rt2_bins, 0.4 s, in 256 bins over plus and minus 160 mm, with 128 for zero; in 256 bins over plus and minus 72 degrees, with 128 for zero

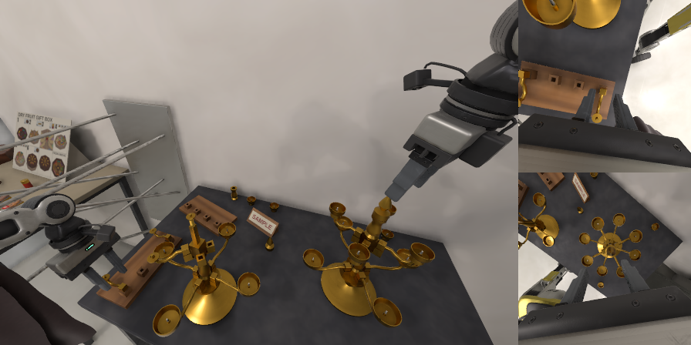R 333 -299 369, 19 7 -98, 34 -94 0, 59. L 456 277 88, -14 -25 -96, -87 50 0, 33. Base. Head -11 33. Camera 128 -17 558, 82 -16 -54, -19 -98 0

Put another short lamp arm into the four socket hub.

0 128 128 128 128 128 128 119 129 127 122 128 128 128 179 128 128 128 128 128
